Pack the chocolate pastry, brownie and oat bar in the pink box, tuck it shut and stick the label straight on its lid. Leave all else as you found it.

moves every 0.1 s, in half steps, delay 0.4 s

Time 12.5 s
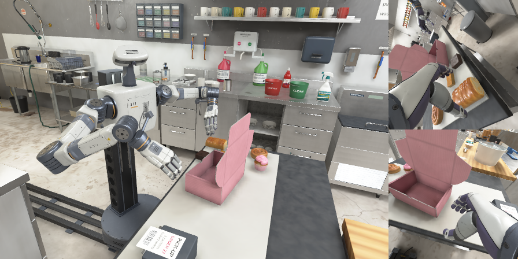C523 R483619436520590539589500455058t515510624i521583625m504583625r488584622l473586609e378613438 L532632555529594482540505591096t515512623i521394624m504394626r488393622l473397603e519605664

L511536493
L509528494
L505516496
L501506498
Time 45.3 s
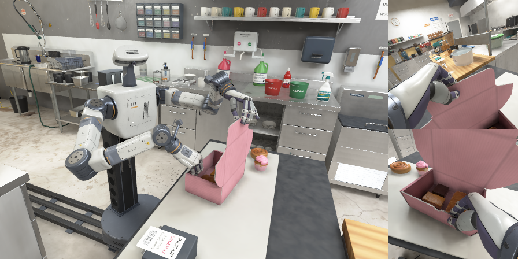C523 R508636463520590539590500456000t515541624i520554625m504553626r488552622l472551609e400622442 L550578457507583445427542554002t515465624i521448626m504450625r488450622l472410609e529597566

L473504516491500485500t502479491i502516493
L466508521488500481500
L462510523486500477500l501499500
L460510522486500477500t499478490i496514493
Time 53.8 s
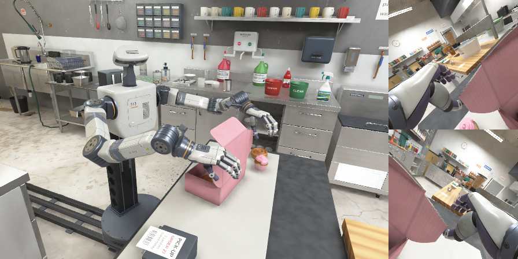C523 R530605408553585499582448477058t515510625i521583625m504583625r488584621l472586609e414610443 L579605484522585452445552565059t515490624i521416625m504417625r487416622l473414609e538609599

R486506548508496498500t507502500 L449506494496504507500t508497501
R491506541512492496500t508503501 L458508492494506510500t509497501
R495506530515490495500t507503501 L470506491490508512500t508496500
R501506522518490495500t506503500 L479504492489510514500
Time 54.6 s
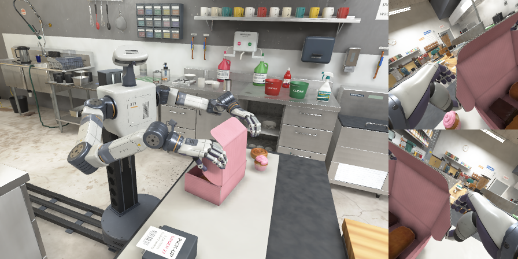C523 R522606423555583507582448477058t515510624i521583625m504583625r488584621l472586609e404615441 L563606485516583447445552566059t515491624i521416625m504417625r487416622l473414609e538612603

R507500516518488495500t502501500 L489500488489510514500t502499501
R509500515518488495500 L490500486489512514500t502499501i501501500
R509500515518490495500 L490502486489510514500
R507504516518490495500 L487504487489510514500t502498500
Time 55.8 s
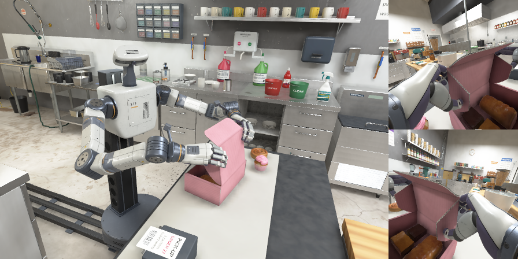C523 R522611435557570543582448477056t516512624i522584625m504583625r488584621l472586609e404626444 L551611481483570431445552566052t514486624i521418625m504419625r487421622l473420609e536623606

R492540505t500499500 L491542506t501502500i500503500
R498524503t501499500 L496528502t501502500i500502500e497506508
Lt501502500m500501500
Rt501500500
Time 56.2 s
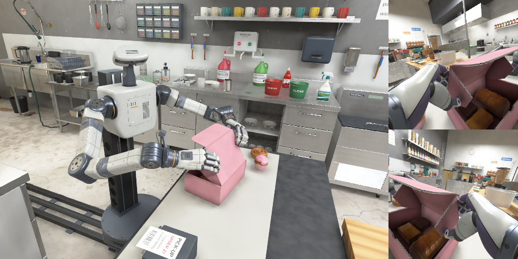C523 R518618438557570543582448477057t516512624i521584625m504583625r488584621l472586609e400630445 L547617483483570430445552565047t514482624i521419625m504422625r487425622l472423609e534626610

R500500500
Li500501500
R495494492t501487500i500513500m500513500r500513500l501508498 L501506503t501501501i499500500m499500500r501500500l500499500
R488482481t501479499i500517500m500518500r500514500l500513496e494484491 L505508510t501503501i500498500m500497500r500495500l500494501
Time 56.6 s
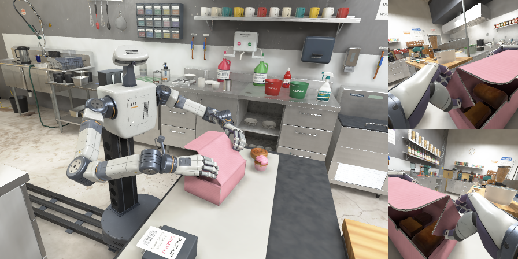C523 R517623439557570543582448477058t515510625i521583625m504583625r488584621l472586609e398633446 L546622484483570430445552565050t514485624i521420626m504421625r487425622l472424609e533628612

R484462476500502504500t502478497r500513500l500511497 L506508513t501506500i500495500m500495500r500493500l501492500
R488440481498506515500t501488498i500507500r500507500 L506504509i500496500m500495500r500490500l501492500
R496426491496510526500t500501500l500502499 Lt502505500i500497500
R503420502493512533500t499505502l500502499 Ll500496500
R509426513492512535500t499506502 L500502500t502502500i499501500
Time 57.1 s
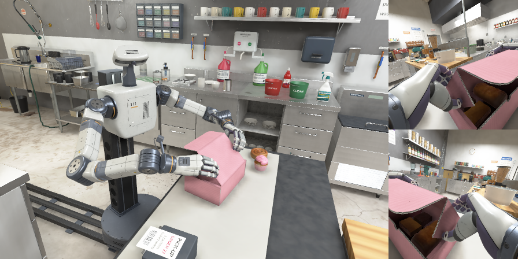C523 R516621436556570543582448477089t515493625i521597626m504597626r488596622l472596606e397630444 L547623485483570430445552565055t514487625i521418626m504418625r487422622l472420610e533628613

R512438522492512535500
R514458530492512535500 Ll500499500
R516474538492514535500 Li500502500
R517488544491514537500
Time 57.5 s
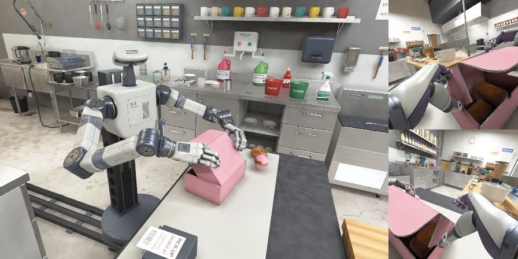C523 R515608435547579538588461473096t516490624i521602626m504601625r487601622l472600605e400618441 L547623486483570431445552566065t514492624i521413626m504413626r488414622l473413610e533628614

R518494547492512535500 Lm500501499
R519496549492512535500 Li500503499m500502499
R519498549492512535500
R519498549492512535500 Li500503500
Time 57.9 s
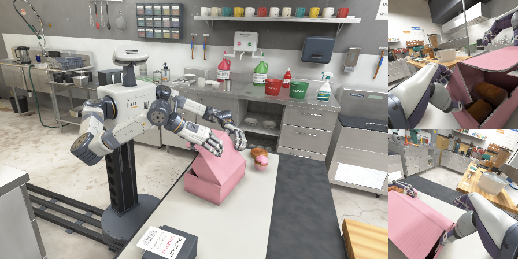C523 R516599440529591530592482467093t515493624i521601626m504601625r488601622l472601604e410603441 L547623486483570431445552566065t515493624i521413625m504413626r488414622l473412609e533628614

R517498548494512536500
R517500548492512535500e564446545 Lt501500500
R515506547493512533500 Li499504500m499502500
R508518540493510526500 Lt501499500
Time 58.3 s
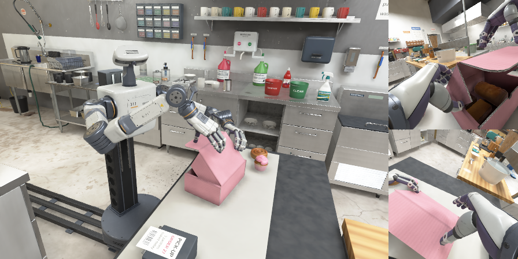C523 R519598450508597523591503458093t515493625i521601626m504601625r488601622l472601604e422593445 L547623486483570431445552566065t515493624i521413625m504414625r488414622l473412609e533628614

R499534528497506517500 Lm500502501
R493542515 Li500504501
R493538507
R495526504 Lt502499501
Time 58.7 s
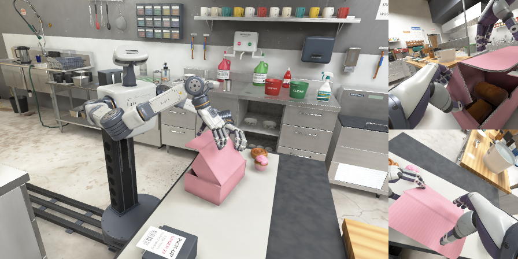C523 R522599460483597519583524449093t515493625i521601626m504601625r488601622l472601604e436582456 L547623486483570431445552566065t515493624i521413625m504414625r488414622l473412609e533628614

Li500504500
hold
Rt500503501m500499500 Lt501499500i500501500r500503500l500502500
Rt500507502i500497501m500498500 Lt500493500i500502500m500502500r500505500l500505500
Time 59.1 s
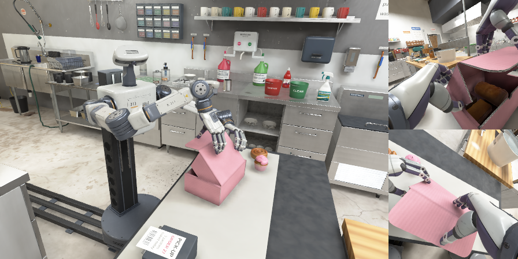C523 R521606463479596518580528447093t515493624i521601626m504601625r488601622l472601604e436586455 L547623486483570431445552566064t515493624i521414626m504414626r488414622l473412609e533628614

R500502500498500499500t500513502i500494501m500496500r500495500l500496502 L502500501t500490500i500504500m500503500l499504500
R497504501496500495500t501519503i500491502m500494501 L510490514t500493500i500502500m500502500r500501500l499499499
R496508502494500491500t501519502i500490502m500494501l500496502 L520478529t500499500i500499500m500499500r500496500l500497499
R495512504491500485500t500510500i500494501m500496500r500497500 L529466540507504497500t500506500i500497500m500496500r500493500l500493498
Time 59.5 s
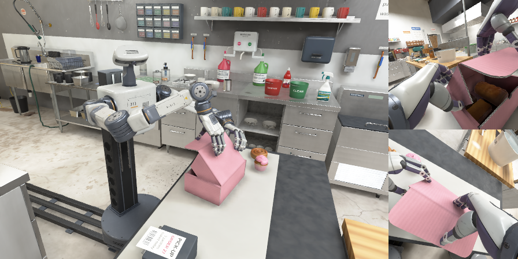C523 R521607464479596518581528448093t515493624i521601626m504601625r488601622l472601604e436587454 L547623486483570431445552565064t515493625i521415626m504415626r488414622l473413610e533628614

R495514504488500481500t500497499i500498500m500498500l500498501 L534460543513508494500i500496500
R495516504487500480500t500491498i500501499m500500499 L532464532521514492500l499493498
R497516501487500483500t500494499i500500499r500498500l500498501 L524476518529518492500t500502499l499493498
R498514499489500484500t500499500 L517480506531520491500
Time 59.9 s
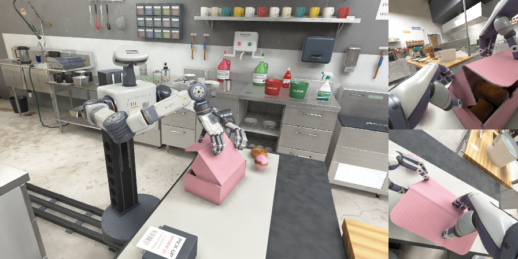C523 R520608464482597515581524447073t515508627i521596627m504596626r488596622l472597606e434588453 L549621489483570431445552566057t515487625i521416626m504416626r488417622l474420611e534626616

R498512499489500484500t500502500m500499500r500497500l500498501 L517480503532520490500l499494498
R497512501489500484500t500503500 L516480505532520490500
R497512501489500484500 L516482505532520490500l499496499
R498512499489500484500i500499500m500499500l500499500e478512486 L516482505532520490500
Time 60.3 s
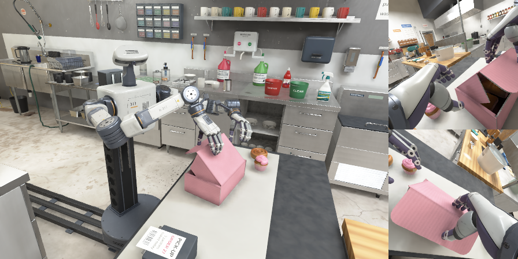C523 R520610464495600507583508445077t515502626i521594626m504595625r488594622l472595607e429592449 L555615496481580442453544577067t515494625i521412626m504412626r488411622l474416610e537616618

R500510500490500482500t500502500m500499500r500499500e475510487 L517484503532520490500
R500510500491500485500t500503500i500499500m500499500l500499500 L515486502527518491500
Ri500499500m500499500r500499500 L508492503515510495500
Ri500499500m500498500r500499500l500499501
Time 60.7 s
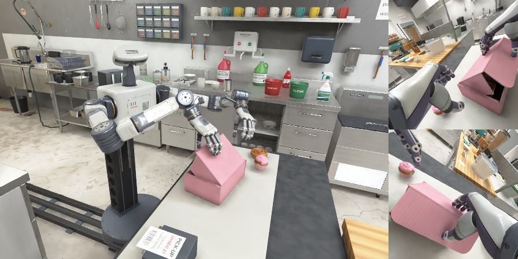C523 R520612464506600499584495445076t515503626i521594626m504594625r488591622l472593608e425595447 L558612498480592465468528591068t515495624i521412626m504412626r488411622l474413610e539607609

Rt500503500i500499500r500499500 L502502501
Ri500499500r500498500
Ri500499500m500499500
R501500498t500504500i500498500m500499500l500499500
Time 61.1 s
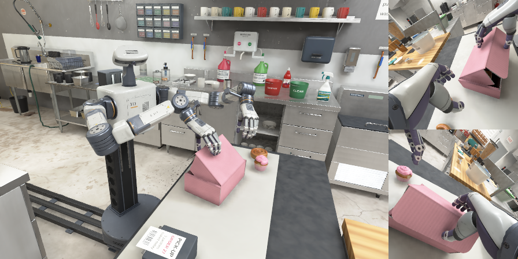C523 R520613464515599493583483446074t515504625i521593626m504593625r488591622l473592608e421596445 L560609499482597484480512597068t515495624i521412626m504412626r488411622l473410609e539600600

Rt500504500m500499500r500499500
Rt500504500m500499500l500499500 L502500501
R501504498496500495500t500504500i500499500m500498500r500498500l500499500 L504498500506504499500
R498508499493500489500t500505500i500498500 L507494500514508497500
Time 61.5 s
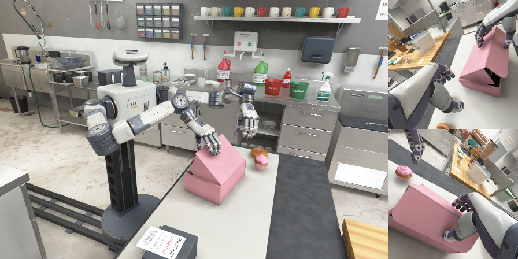C523 R520614464515599493583484446072t515504625i521591626m504591625r488589622l473591609e421597445 L560609499483597484480512597068t515495624i521412626m504412626r488411622l473410609e539600600

R498510499492500486500l500499501 L510492499518510495500
R499510497491500485500t500505500i500498500m500498500r500498500l500498500 L509490501519510493500
R498512499489500484500t500505500i500498500m500498500r500498500l500497500 L506494501513508494500
R499514502489500484500m500498500r500498500 L504498500
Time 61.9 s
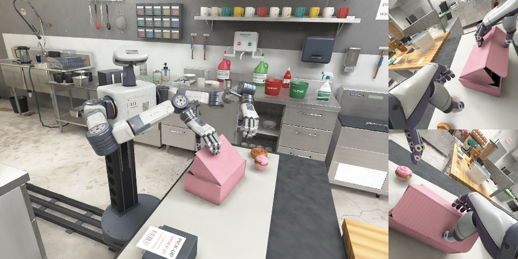C523 R520614464517598492582481446069t515505625i521590626m504590625r488587622l473589609e420597444 L561609500483598487482510598068t515495624i521412626m504412626r488411622l473410609e539598598

R499512502487500483500t500505500i500498500m500497500r500497500l499498500
R500512500487500480500i500498500
R498512499489500484500
R498510499491500487500
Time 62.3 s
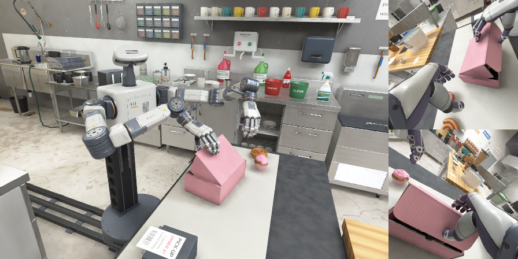C523 R520615464527595486580470448064t516508625i521588626m504588625r488585622l473587609e418600443 L562607500486599498488500599068t515495624i521412626m504412626r488411622l473410609e538594593

R501508498495500492500
hold
hold
hold
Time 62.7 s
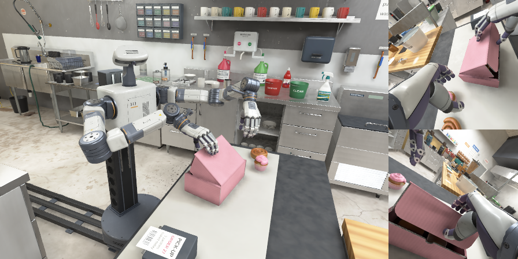C523 R520616464538590479575457451059t516511625i521585626m504585625r488583622l472585609e414604442 L563607500486599498488500599068t515495624i521412626m504412626r488411622l473410609e538594593

hold
hold
Rt500505500i500497500m500497500r500497500l500497500 L501502498
L502502497
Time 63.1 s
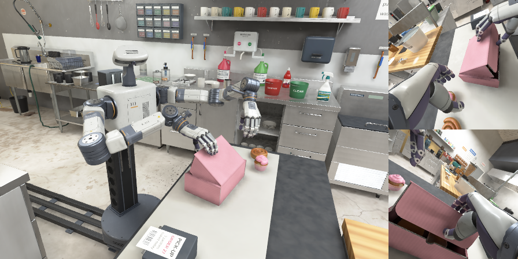C523 R520616464541588477574453452059t516511625i521585626m504585625r488583622l472585609e413605442 L563607500486599498488500599068t515495624i521412626m504412626r488411622l473410609e538594593

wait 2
Rt500506499i500497499m500497500r500497500l500497500
hold
R502508497i500497499r500499500 Lt500494500i500503499m500505499r500504500l500504500
R501518498498500499500r500499500
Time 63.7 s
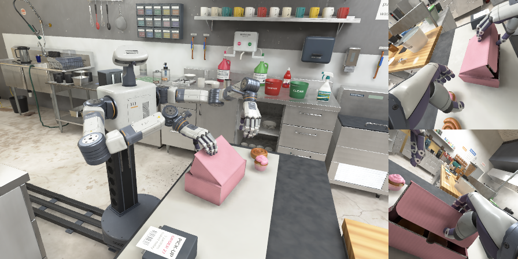C523 R520617464541588477574453452054t515513625i520583626m504582625r488580622l472582609e413605442 L563607500486599498488500599068t515495624i521412626m504412626r488411622l473410609e538594592

R498530499500500500500 Lt500494501i500504500m500505500r500504500l500504500
R496536500502500504500e492508497 Lt500495500i500506500m500505500r500505500l500505500
R494536501504500505500t500506500i500499501 Lt500496500m500505500l500505500
R491526504503500507500 L503502499t500497500i500505500m500505500r500505500l500505500
R486522508504500505500 Lt500496500i500505500m500505500r500505500l500505500
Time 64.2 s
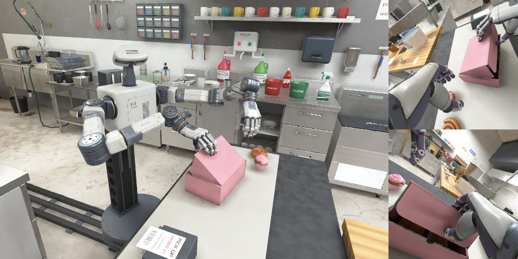C523 R520617464541588477574453452052t515514624i520580625m504581625r488579622l472579609e413606442 L563607500486599498488500599061t515491624i521414625m504415625r488414622l473414609e538594592

R481520512500500500500 Lt500496500i500505500m500505500r500505500l500505500
R479520515i500497499m500496499 Lt500496500i500505500m500505500r500506500l500505500
R480520513502500504500t500504499i500495499m500494499l500497500 Lt500496500i500504500m500505500r500506500l500505500
R486520510508500510500t500504499i500495499m500494499r500499500l500496500 Lt500496500i500504500m500505500r500506499l500505500
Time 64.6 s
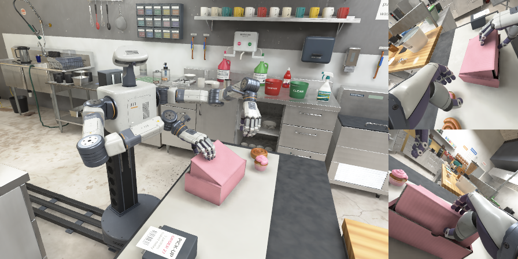C523 R518623465540589478575455452053t515513624i521581626m504582625r488579622l472579609e412607442 L563607500486599498488500599050t515486624i521420625m504421625r488419622l473419609e538594592

R491520506509500513500i500496500r500499500 Lt500496500i500504500m500505500r500506500l500505500
R494522506509500513500t499495500i501499500m499496500l500504500 Lt500496500i500504500m500505500r500506500l500505500
R495522504507500511500t499494501 Lt500496500i500504500m500505500r500505500l500505500
R496518502 Lt500495500i500504500m500505500r500506500l500505500
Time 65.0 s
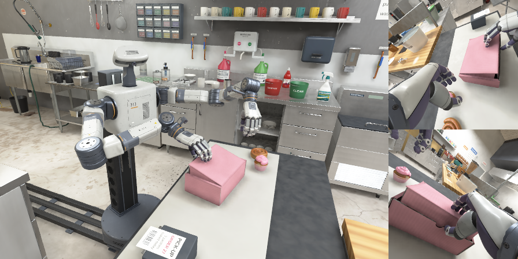C523 R514626467539589478575455451046t515519624i521580625m504582625r488579622l472578609e410609441 L563607500486599498488500599039t515481624i521427625m504428625r488427622l473426609e538594592

Rm500496500l500501500 Lt500495500i500504500m500505500r500506500l500505500
Lt500495500i500504500m500505500r500505500l500505500
Rm500495500 Lt500495500i500504500m500505500r500506500l500505500
R500500500 Lt500495500i500504500m500505500r500506500l500505500
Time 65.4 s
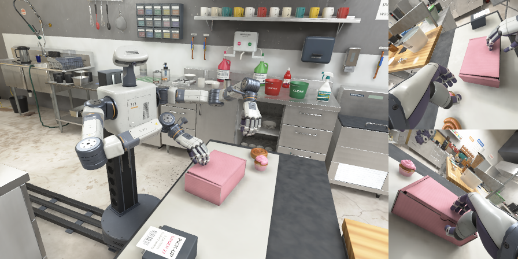C523 R512631469531594483579465449046t515517624i521577625m504580625r488578622l472580609e410610442 L563607500486599498488500599028t515476624i521432625m504435625r488435622l473433609e538594592

Rm500494499 Lt500495500i500504500m500505500r500506500l500505500
Lt500495500i500504500m500505500r500506500l500505500
Rm501496499 Lt500495500i500504500m500505500l500505500
Lt500495500i500505500m500505500l500504500
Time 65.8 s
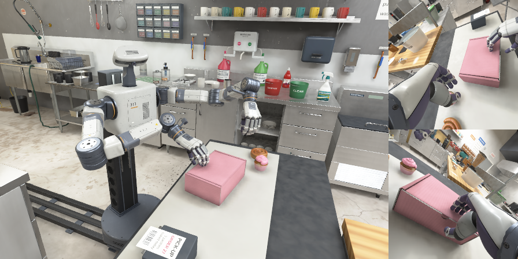C523 R512631469531594483579465449047t515516624i521577625m504579626r488578622l472580609e410610442 L563607500486599498488500599017t515470625i521436625m504440625r488441622l472438609e538594592

Lt500495500i500505500
R500506500m500498500 Lt500495500i500505500
R499514502 L499500502t500495500i500505500
R499518502502500501500m500499500 Lt500492497i500504498m500502499
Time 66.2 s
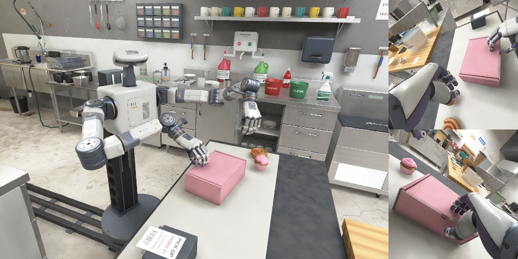C523 R512631469531594483579465449046t515516624i521577625m504576625r488578622l472580609e410610442 L563607500486599498488500599004t515464625i521442625m504447625r488448622l472446609e538594592

L499498502t502479491i499511495m500505497
R500502500 L500500500t503473487i499514493m501507496
R499482502m500498501 Lt502483493i499509496m501504498
R494458494500498500500 Lt501494498i500504499m500502500
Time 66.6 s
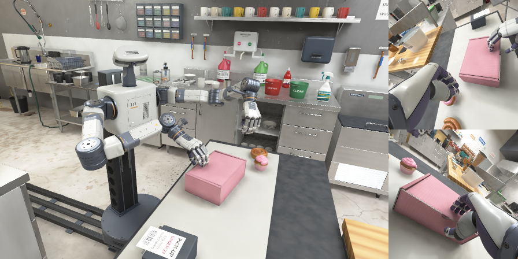C523 R512632469531594483578465449046t515516624i521577625m504576625r488578622l472580609e410611442 L563607500486599498488500599000t515459625i521447626m504450625r488449622l472447609e538594593

R489438476498498496500m500501500 Lt500501500i499501500m499500500
R481442451492496490500
R476462419489494484500e425488481 Li500502499
R473484393487492480500m500501500e398502481
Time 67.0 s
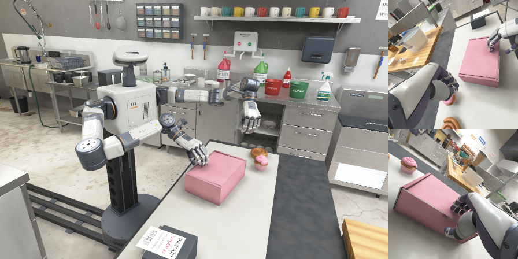C523 R512630469531594484579465449046t515516624i521577625m504576625r488578622l472580609e410609441 L563607500486599498488500599000t515454623i521447625m504450625r488449622l472447609e538594593

R473494381485492479500e393508487
R471496385483492478500e403510496 Lm501501500
R471496388484492476500e407510501
R467498387486492477500
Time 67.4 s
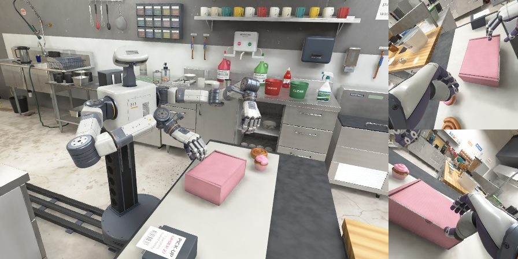C523 R509621460537591480578458453046t515516624i522577625m504577625r488578622l472580609e402607439 L563607501486599498488500599000t515457624i521446626m503450625r488449622l472447609e538594593

R461500388485492479500 Lt500498499
R453500390483492478500
R444500394483492478500 Li499502499
R435502400485492479500
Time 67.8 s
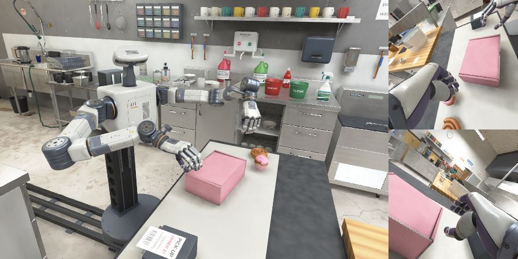C523 R504619436552581473572442463046t515516624i522577625m504577625r488578622l472580609e381608437 L563607501486599498488500599000t515457624i522446625m504450625r488449622l472447609e538594593

R428506408487492480500
R423508412487492480500
R419508414487492480500 Li500503500
R417510415487494480500
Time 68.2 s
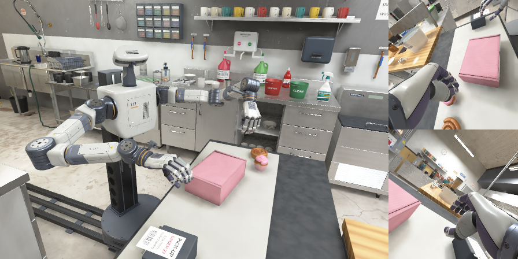C523 R493619410566568468563427475046t515516624i522577625m504577625r488578622l472580609e362611440 L563607500486599498488500599000t515457623i521446625m504450625r488449622l472447609e538594593

R417512415488494481500 Lt500497499
R425510424489494484500 Lt500497500
R439504438490496486500
R462504459492496490500
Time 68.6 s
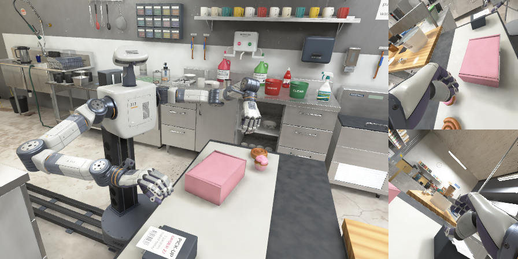C523 R480619394575556466555418484046t515516624i522577625m504577625r488578622l472580609e355616444 L563607501486599498488500599000t515457623i521446625m504450625r488449622l472447609e538594593

R483502482
hold
hold
hold
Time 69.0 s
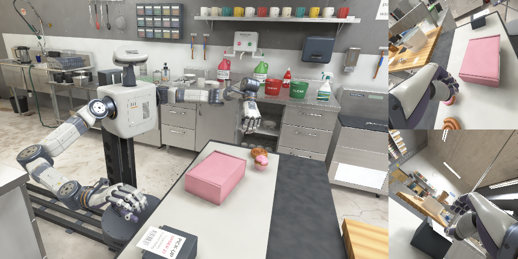C523 R465621379583544465545411493046t515516624i522577625m504577625r488578622l472580609e352623447 L563607500486599498488500599000t515457624i521447626m504450625r488449622l472447609e538594593

hold
hold
hold
L497498501
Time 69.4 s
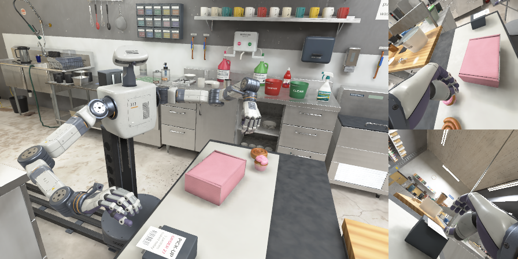C523 R463621376584542466543410495046t515516624i522577625m504577625r488578622l472580609e352624447 L563607501486599498488500599000t515457624i521447626m504450625r488449622l472447609e538594593

hold
hold
hold
hold
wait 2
